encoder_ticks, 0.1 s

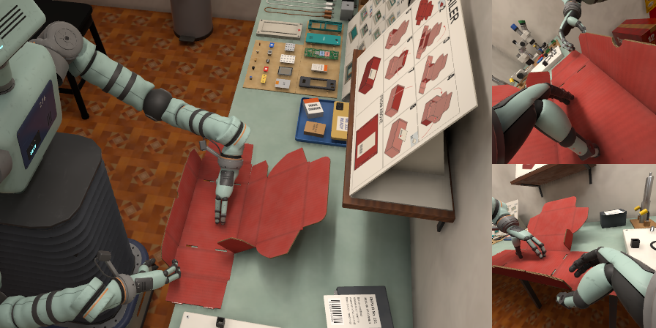R joints 7 26 9 119 90 -77 49, 447 -201 845, 0 82 -57, 100 0 1, 40, tips 13 13 104, 18 65 105, 3 66 106. L joints 57 14 -21 71 95 -103 -13, 546 7 814, -10 -5 -99, -11 99 -4, 81, tips 13 7 103, 18 -89 104, 3 -90 105. Torso joints 194. Base. Camera 747 -770 1935, -11 63 -76, 99 16 -1
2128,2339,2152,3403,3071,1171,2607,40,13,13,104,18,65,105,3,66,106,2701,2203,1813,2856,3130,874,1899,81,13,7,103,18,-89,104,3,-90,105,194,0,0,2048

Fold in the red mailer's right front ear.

2166,2330,2107,3417,2997,1158,2661,39,12,13,104,18,65,105,3,66,106,2704,2200,1805,2841,3123,871,1899,69,13,6,103,19,-89,104,4,-84,108,193,0,0,2048
